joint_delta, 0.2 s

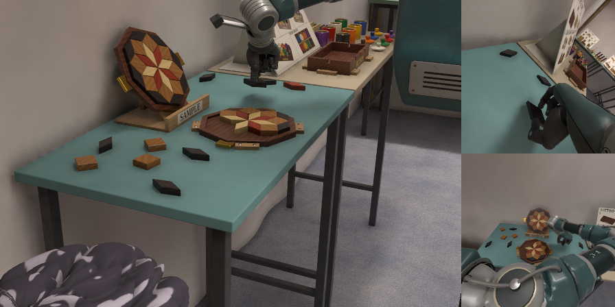R joints 91 62 -106 107 54 -96 125, 511 -352 45, 1 0 -100, 23 -97 0, 11, tips 18 27 107, 18 64 108, 7 44 66, -10 40 58, -21 40 53. Torso joints 644. Base. Camera -24 1041 479, 37 -85 -39, -92 -40 1

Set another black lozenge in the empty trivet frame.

R496488503578503467550489t500504497i501493496m500500499r499501499l500500499 B500500500
